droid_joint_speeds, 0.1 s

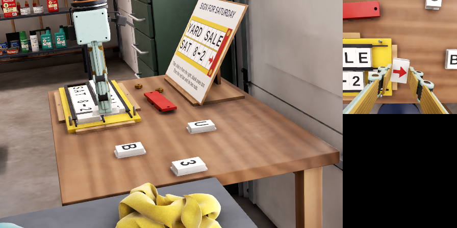R joints 0 38 117 -1 24 9, 716 -6 83, 3 -1 -100, -14 -99 1, 43. Torso joints 69. Camera 587 -1341 456, 21 93 -30, 96 -25 -9

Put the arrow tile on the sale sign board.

[-0.05, 0.02, 0.27, -0.02, -0.30, -0.25, 0.81, 0.000]
